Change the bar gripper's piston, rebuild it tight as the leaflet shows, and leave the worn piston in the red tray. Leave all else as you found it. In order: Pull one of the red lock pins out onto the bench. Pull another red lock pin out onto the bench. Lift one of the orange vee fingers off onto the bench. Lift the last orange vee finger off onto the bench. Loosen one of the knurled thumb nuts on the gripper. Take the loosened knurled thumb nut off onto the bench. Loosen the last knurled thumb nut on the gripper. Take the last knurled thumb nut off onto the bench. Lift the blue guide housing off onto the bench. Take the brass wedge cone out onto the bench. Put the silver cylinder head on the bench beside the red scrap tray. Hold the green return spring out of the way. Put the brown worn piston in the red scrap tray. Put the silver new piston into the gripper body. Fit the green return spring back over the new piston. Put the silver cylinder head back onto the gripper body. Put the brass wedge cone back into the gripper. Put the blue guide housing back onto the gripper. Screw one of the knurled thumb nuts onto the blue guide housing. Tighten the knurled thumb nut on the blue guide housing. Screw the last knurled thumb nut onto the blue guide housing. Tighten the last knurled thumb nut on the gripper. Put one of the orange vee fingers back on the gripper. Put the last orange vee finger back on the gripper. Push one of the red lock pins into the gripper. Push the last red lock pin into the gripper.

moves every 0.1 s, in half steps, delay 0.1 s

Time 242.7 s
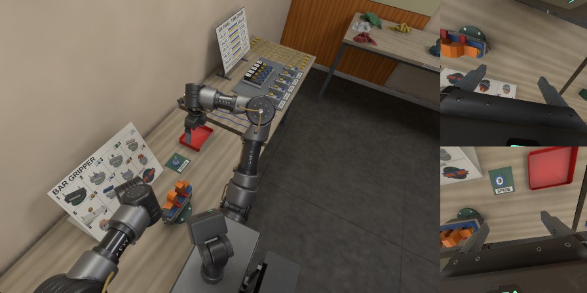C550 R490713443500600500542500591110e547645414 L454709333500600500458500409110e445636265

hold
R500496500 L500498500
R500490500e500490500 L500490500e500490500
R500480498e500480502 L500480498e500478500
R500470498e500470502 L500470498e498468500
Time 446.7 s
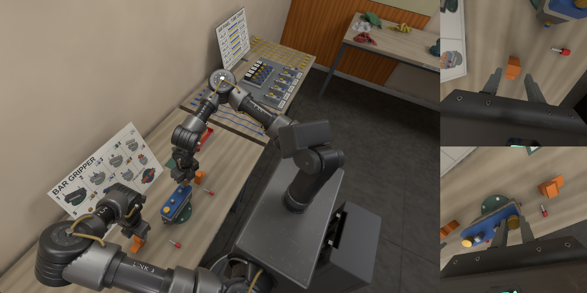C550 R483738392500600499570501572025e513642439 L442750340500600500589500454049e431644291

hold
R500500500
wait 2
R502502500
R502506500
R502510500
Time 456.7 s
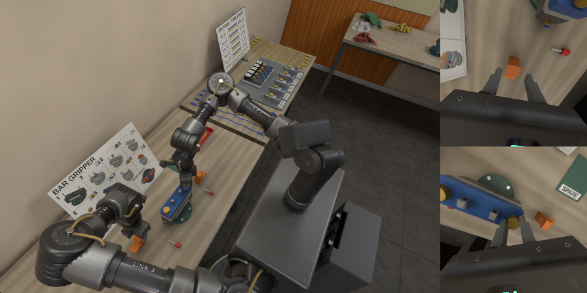C550 R483740393500600500490500599025e513646439 L442750340500600500589500453049e431644291

R500500500500488500500
R500500498500444500500
R500500500500408500500e500484496
R500500500500392500500
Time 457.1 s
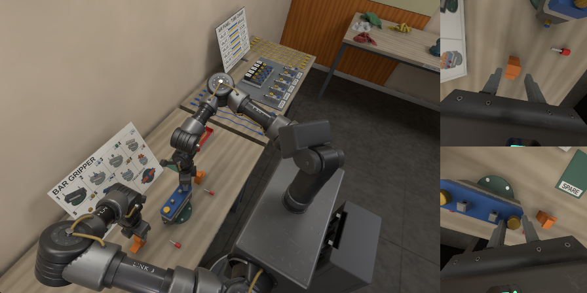C550 R483740392500600500490500599034e513646439 L442750340500600500589500453049e431644291

R500498500498390500500e499482492
R500500500500388500500
R500500500500386500500
R502500500500388500500e499480492
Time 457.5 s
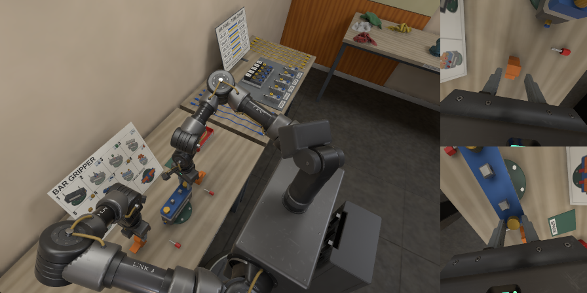C550 R483740392500600500422500563034e512642437 L442750340500600500589500453049e431644291

R500498500500390500500
R500498500500388500500
R500500500500388500500e499482492
R500500500498388500500
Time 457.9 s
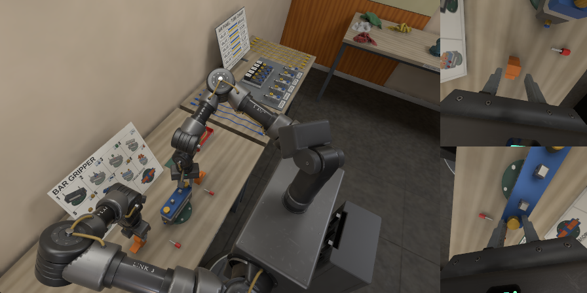C550 R483740392500600500403500474034e512639436 L442750340500600500589500453049e431644291

R500500500500388500500
R500498500500388500500e499480490
R502500500500390500500
R502500500500388500500
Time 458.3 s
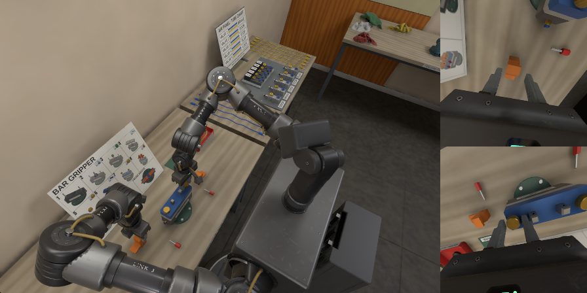C550 R483740392500600500445500416034e512635433 L442750340500600500589500453049e431644291

R500500500500390500500e499480488
R500500500498388500500
R500500500498388500500
R500498500500390500500e499482488
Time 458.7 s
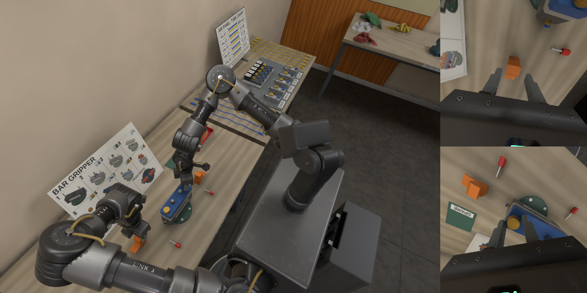C550 R483741392500600500535500406034e511631431 L442750340500600500589500453049e431644291

R500498500500388500500e500494496
R502500500500390500500
R500500500500388500500
R500500500500388500500e500504504
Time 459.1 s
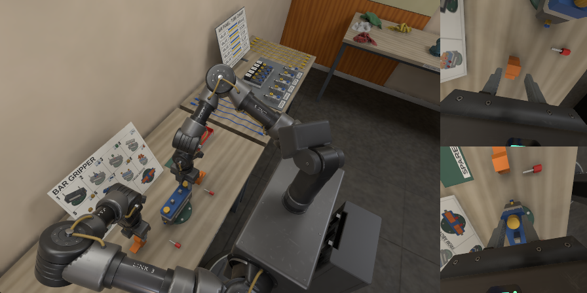C550 R483740392500600500592500462034e511630429 L442750340500600500589500453049e431644291

R500500500498388500500
R500500500498388500500
R500500500500394500487
R502500500500426500500
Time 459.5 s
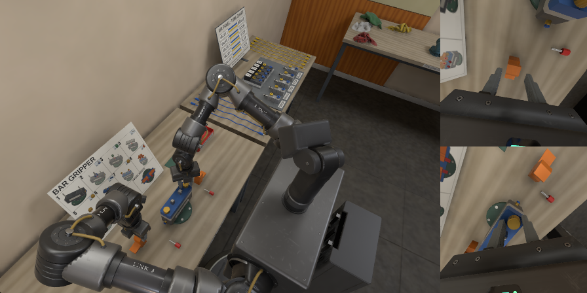C550 R483740392500600500591500542034e511629429 L442750340500600500589500453049e431644291

R500498500500462500500
R500498500500486500500
hold
R500498500500500500494
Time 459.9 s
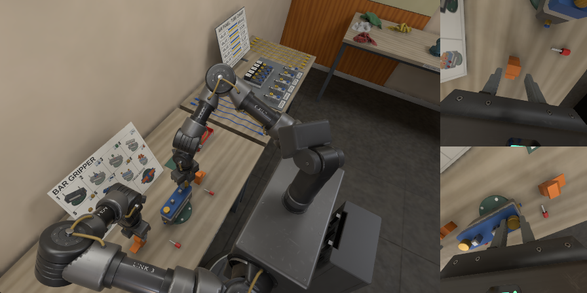C550 R483741392500600500569500572025e511628428 L442750340500600500589500453049e431644291

hold
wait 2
R500498500500550500500
R500498500500600500500
R500498500500620500500
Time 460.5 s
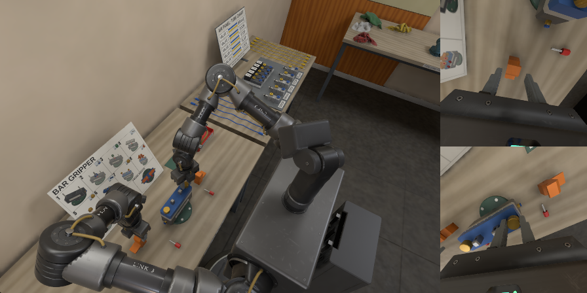C550 R483741392500600500572500570025e511629429 L442750340500600500589500453049e431644291

R500498500500620500500e501514510
R500498500500620500500
R500498500500622500500
R500498500500622500500
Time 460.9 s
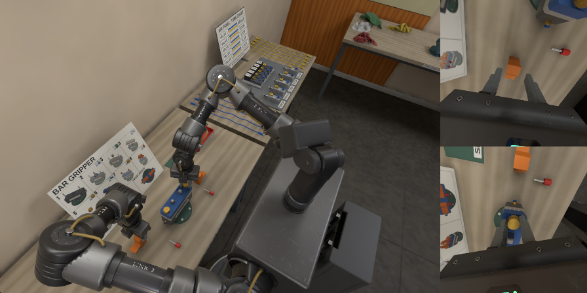C550 R483741392500600500598500478025e512633432 L442750340500600500589500453049e431644291

R500498500500622500500e501516508
R500498500500622500500
R500498500500620500500
R500498500500622500500
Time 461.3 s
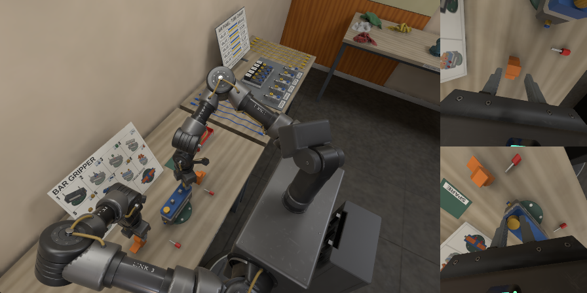C550 R483741392500600500554500416025e512637435 L442750340500600500589500453049e431644291

R500498500500624500500e500514506
R500498500500622500500
R500498498500622498500
R500498498500622498500
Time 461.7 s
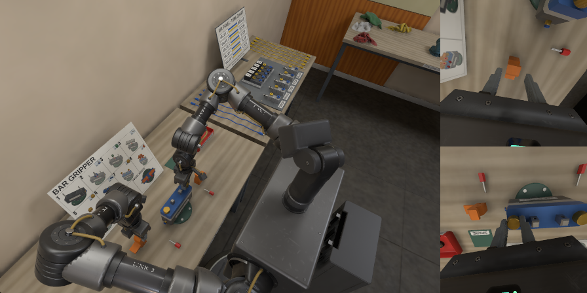C550 R483741393500600500467500406025e512641437 L442750340500600500589500453049e431644291

R500498498500622500500e500514506
R500498498500622500500
R500498498500620500500
R500498498500622500500e503514508
